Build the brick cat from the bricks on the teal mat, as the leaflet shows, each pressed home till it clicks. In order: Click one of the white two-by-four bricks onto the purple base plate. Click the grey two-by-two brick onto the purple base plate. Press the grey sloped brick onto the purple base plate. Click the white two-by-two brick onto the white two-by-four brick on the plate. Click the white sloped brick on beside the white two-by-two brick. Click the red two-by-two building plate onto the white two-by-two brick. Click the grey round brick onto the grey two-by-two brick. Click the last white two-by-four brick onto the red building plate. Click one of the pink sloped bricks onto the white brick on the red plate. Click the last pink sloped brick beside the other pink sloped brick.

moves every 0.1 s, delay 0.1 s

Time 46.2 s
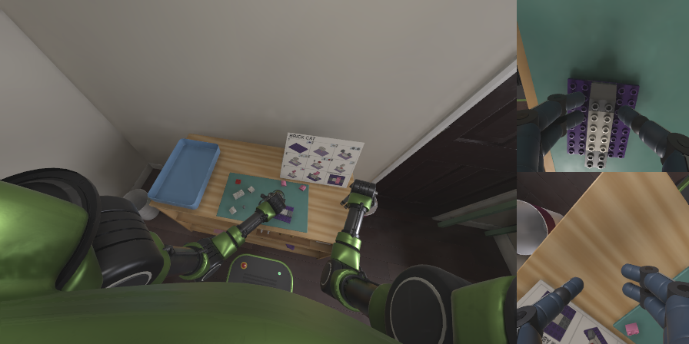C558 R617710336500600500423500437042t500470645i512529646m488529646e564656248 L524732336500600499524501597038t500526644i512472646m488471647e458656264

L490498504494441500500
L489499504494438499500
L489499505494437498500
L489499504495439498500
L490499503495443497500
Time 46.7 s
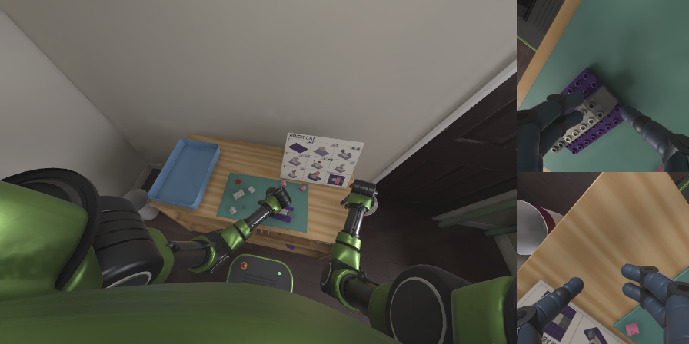C558 R617710336500600500423500437042t500470645i512529646m488529646e564656248 L520732337507599491447511584041t500529645i512471646m488471647e465654271

L491499503497452497500
L493500502497462498500
L495501501498473498500
L496504500499481499500
L497506500
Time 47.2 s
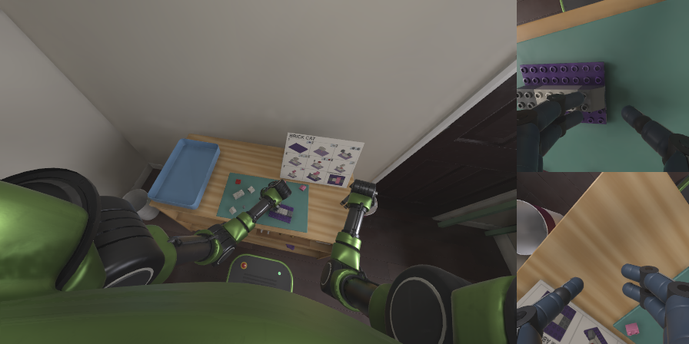C558 R617710336500600500423500437042t500470645i512529646m488529646e564656248 L518732338515599493411516543041t500529645i512471646m488471647e467653274

L498507500
L499506500
L499506499
L499505499
L499506499
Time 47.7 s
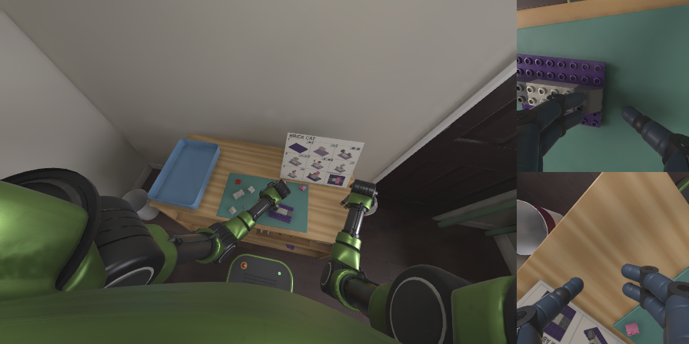C558 R617710336500600500423500437042t500470645i512529646m488529646e564656248 L518734338515599494407516534041t500529645i512471646m488471647e467653275

L499508499
L499510499i500500501
L499512499
L498514499500499501500
Li500499502
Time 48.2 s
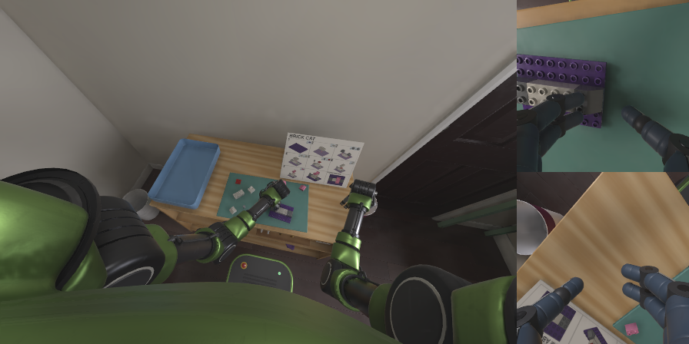C558 R618710337500600500423500437042t500470645i512529646m488529646e565656249 L518735339517598494408518535041t500529645i512472645m488472645e468653277

Lm500499502
hold
Li500499503m500499503
L499513499
hold
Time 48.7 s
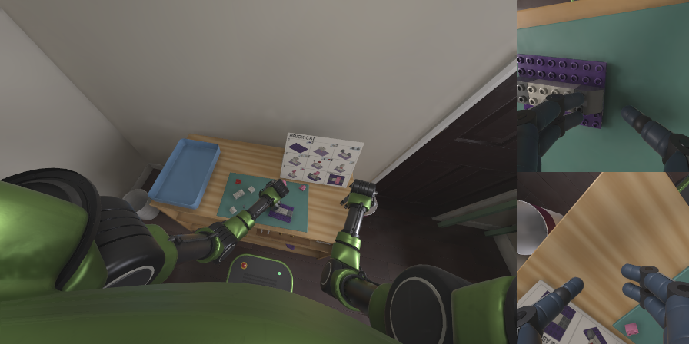C558 R618710337500600500423500437042t500470645i512529646m488529646e565656250 L518735340519598494408520534041t500529645i512471645m488471645e468653277

L499510499
L499503499i500498503
L499499499m500498503
L499497499i500498503
L500497499
L500497498
